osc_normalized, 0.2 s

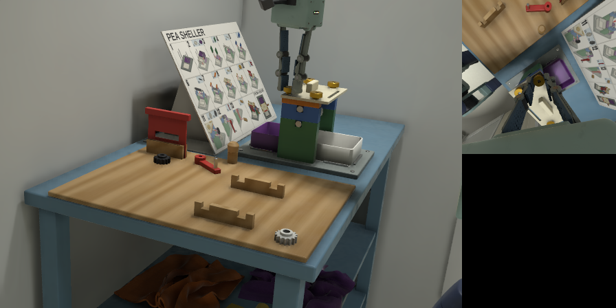R 471 -170 1042, 0 -1 -100, 94 -35 1, 26. Base. Camera 116 995 1262, 36 -88 -31, -91 -40 6

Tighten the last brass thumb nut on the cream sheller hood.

[0.005, -0.004, 0.000, 0.002, 0.005, -0.625, 1.00, 0.000, 0.000, 0.000]
